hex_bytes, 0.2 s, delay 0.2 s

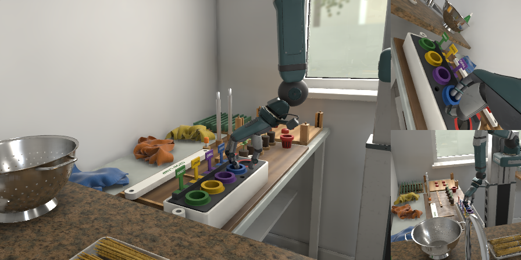R 121 327 833, -7 100 5, -99 -7 10, 24, tips 15 26 125, 21 65 125, 4 65 126. Base. Camera 427, -1 26 97, 100 4 0

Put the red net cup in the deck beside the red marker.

63E7357BE83780D922C577FF811802800800800800800800800800800
